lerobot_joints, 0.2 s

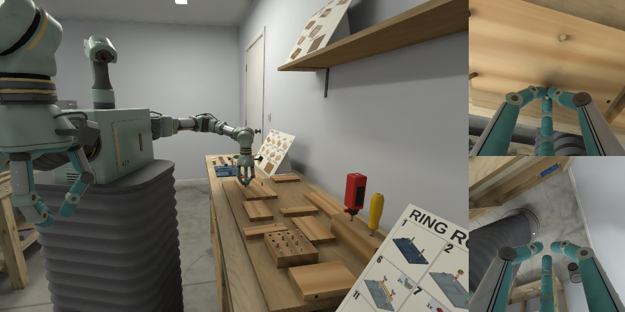R joints 23 102 10 129 -111 137 -63, 252 -418 315, 0 0 -100, -59 -81 0, 16, tips 0 -16 147, 14 8 146, -14 8 146. L joints 88 73 -99 104 -122 95 -22, 428 439 67, 0 0 -100, 91 -42 0, 5, tips 0 10 146, 9 -4 146, -10 -5 147. Torso joints 404. Base. Camera 558 -668 462, -16 96 -22, 99 17 -1
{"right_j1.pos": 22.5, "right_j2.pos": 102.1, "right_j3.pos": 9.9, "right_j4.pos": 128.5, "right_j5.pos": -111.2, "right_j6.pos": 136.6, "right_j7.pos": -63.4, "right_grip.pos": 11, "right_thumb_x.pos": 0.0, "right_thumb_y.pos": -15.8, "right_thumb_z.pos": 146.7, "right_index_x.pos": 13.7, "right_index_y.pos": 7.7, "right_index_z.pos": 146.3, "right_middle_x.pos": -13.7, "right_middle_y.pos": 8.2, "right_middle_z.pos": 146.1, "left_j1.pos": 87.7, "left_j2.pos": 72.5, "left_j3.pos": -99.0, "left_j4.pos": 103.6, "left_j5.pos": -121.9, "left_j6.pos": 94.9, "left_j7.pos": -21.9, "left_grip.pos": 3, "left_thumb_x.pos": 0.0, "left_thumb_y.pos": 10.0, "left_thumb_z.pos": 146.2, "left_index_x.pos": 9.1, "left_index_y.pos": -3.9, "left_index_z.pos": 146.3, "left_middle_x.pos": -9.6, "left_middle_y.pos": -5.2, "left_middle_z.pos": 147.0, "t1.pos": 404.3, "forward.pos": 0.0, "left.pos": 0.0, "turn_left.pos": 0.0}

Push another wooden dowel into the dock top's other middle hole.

{"right_j1.pos": 22.5, "right_j2.pos": 102.2, "right_j3.pos": 9.9, "right_j4.pos": 128.6, "right_j5.pos": -111.2, "right_j6.pos": 136.5, "right_j7.pos": -63.4, "right_grip.pos": 11, "right_thumb_x.pos": 0.0, "right_thumb_y.pos": -15.8, "right_thumb_z.pos": 146.4, "right_index_x.pos": 14.1, "right_index_y.pos": 7.5, "right_index_z.pos": 146.2, "right_middle_x.pos": -14.0, "right_middle_y.pos": 8.4, "right_middle_z.pos": 146.2, "left_j1.pos": 87.6, "left_j2.pos": 72.6, "left_j3.pos": -99.1, "left_j4.pos": 103.6, "left_j5.pos": -121.9, "left_j6.pos": 94.8, "left_j7.pos": -22.0, "left_grip.pos": 0, "left_thumb_x.pos": 0.0, "left_thumb_y.pos": 6.9, "left_thumb_z.pos": 144.8, "left_index_x.pos": 7.1, "left_index_y.pos": -3.9, "left_index_z.pos": 145.3, "left_middle_x.pos": -5.3, "left_middle_y.pos": -3.3, "left_middle_z.pos": 145.0, "t1.pos": 404.3, "forward.pos": 0.1, "left.pos": 0.1, "turn_left.pos": 0.0}
